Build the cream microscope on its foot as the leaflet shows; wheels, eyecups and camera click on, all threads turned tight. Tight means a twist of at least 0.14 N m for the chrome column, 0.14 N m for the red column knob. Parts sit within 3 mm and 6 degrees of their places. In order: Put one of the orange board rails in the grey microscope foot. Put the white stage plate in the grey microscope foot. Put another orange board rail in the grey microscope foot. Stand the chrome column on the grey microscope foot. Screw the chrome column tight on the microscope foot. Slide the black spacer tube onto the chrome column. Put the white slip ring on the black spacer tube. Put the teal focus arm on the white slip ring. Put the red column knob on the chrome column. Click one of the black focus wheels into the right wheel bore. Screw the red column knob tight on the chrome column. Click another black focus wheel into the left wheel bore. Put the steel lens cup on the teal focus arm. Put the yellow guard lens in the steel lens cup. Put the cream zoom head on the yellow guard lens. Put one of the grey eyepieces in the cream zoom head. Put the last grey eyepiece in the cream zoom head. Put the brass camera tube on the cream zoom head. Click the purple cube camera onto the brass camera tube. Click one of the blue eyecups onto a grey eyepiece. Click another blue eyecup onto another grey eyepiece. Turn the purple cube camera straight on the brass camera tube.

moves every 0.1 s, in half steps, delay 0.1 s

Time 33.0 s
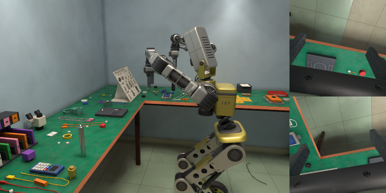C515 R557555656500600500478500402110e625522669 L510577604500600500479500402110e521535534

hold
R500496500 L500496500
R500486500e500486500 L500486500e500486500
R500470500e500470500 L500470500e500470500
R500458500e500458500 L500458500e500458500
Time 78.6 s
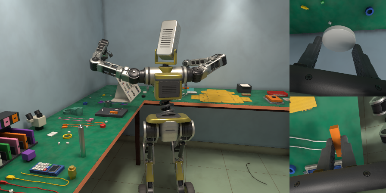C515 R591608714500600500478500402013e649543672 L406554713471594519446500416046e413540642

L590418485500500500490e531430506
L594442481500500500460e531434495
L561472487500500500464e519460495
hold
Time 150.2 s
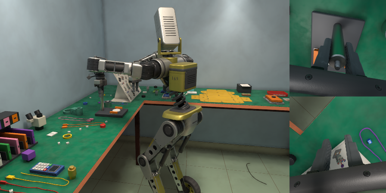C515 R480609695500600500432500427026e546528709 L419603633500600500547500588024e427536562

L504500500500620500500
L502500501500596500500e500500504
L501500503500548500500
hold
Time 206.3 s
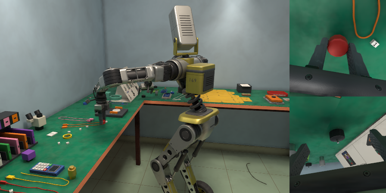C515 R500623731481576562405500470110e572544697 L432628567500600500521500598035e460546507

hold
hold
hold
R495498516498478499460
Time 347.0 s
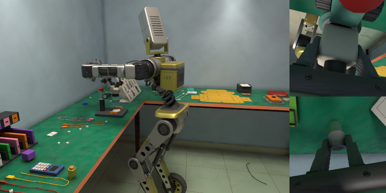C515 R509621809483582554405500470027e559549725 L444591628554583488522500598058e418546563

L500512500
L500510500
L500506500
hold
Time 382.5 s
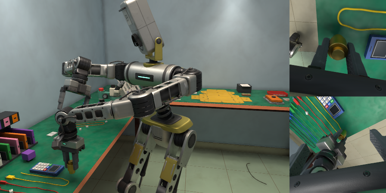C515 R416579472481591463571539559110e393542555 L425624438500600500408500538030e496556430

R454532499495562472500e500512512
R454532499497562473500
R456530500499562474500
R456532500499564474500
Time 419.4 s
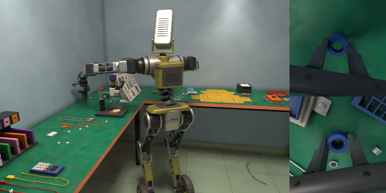C515 R570634775500600500454500589035e607558717 L371628692500600500521500598034e406552632

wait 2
R500466500 L516474505
R500430500e516460500 L535444511
R500404500 L548418516
R501402498 L556406519
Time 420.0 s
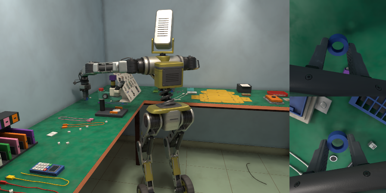C515 R570624775500600500454500589035e610552717 L376620693500600500521500598034e405548628

R500416500e510478499 L561400519e499462490
R500438500e505472499 L562400517e499464497
R500468500 L562400520e502468504
L562400520e504470514
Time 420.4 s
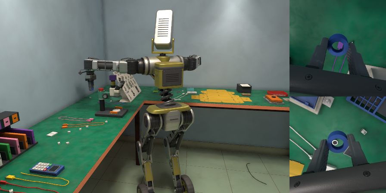C515 R571608775500600500454500589035e612546716 L389598697500600500521500598034e405541627

R500502500 L562400520e506468517
L561400519e508468526
L561400519e512464528
L561402519e515460534
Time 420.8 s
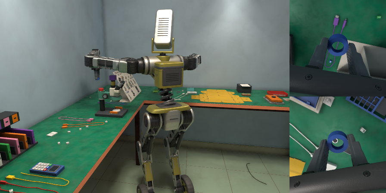C515 R570608775500600500454500589035e612546716 L402577701500600500521500598034e406534631

L560404521
L554410518
L541432512
L527458509e513474517
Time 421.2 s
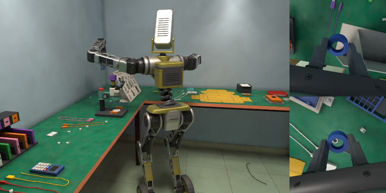C515 R570608775500600500454500589035e612546716 L415557705500600500522500598034e410526638

L511480504e508482507
L503494502e503490502
hold
hold
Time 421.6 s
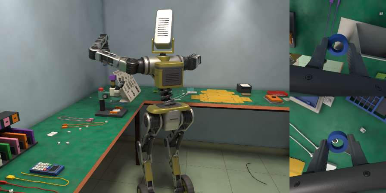C515 R570608775500600500454500589035e612546716 L417553706500600500521500598034e411524639

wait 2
B497500502
B488500507
B475500513
B463499520
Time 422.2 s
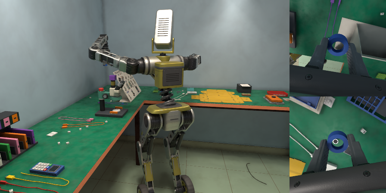C515 R569608773500600499453501588035e611546713 L417553702500600500520500598034e412524632

B452499526
L500498496 B444498530
R498498499 B438498533
B436498535
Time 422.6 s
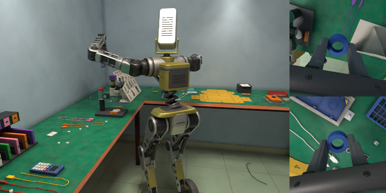C515 R564608754500600500446501584035e610546698 L418553672500600500512500599034e419524599

L500500500 B436498535
B439498533
B445498530
B453499526
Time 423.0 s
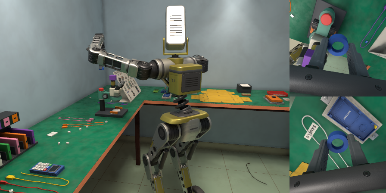C515 R559608731500600500438500578035e611546680 L422553634500600500502500600034e431524563

B464499521
B475500514
R503502502 L500502504 B488500507
hold
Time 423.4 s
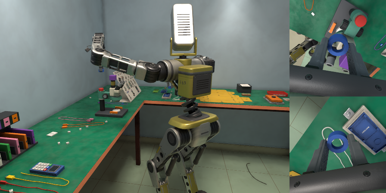C515 R558608719500600500433500575035e612546672 L426553614500600500496500600034e437524547

L500502504
R497502501
hold
hold
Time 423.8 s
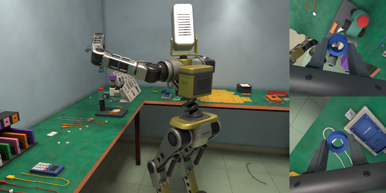C515 R558608719500600500433500575035e612546672 L426553614500600500496500600034e437524548

hold
R479490481501496503500
R457480459502490508500
R436468440503486511500
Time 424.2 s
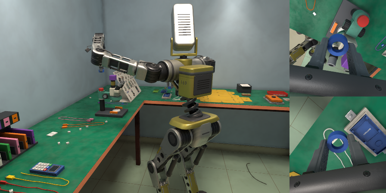C515 R555606716499600500432499573035e613545672 L426553614500600500496500600034e437524548

R424464428504484514500
R417462420503484515500e490484501
R415460419504482516500
R417460420505482515500
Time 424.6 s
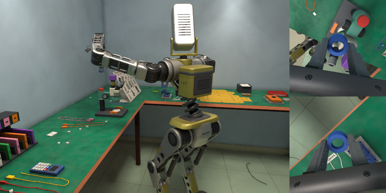C515 R538599700488599502424490565035e611543672 L426553614500600500496500600034e437524548

R416462421505482515500
R414462420505482515500
R416460421505484515500e456480500
R416460421507484516500
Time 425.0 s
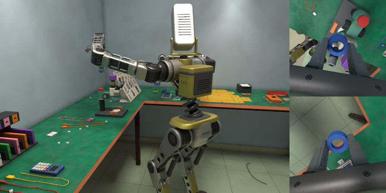C515 R520590683477597505418478553035e603540673 L426553614500600500496500600034e437524548

R417460420508482514500
R417460420508482514500
R416460421508484514500
R416460421510484515500e435476485
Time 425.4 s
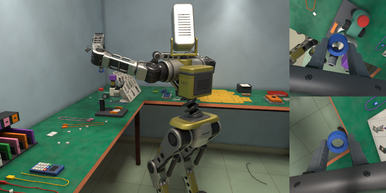C515 R502582666467594507415467541035e590536671 L426553614500600500496500600034e437524548

R417460420510484515500e429474480
R417460420510484515500e429476475
R418462422511484513500e427478470
R420464426511484513500e428480465
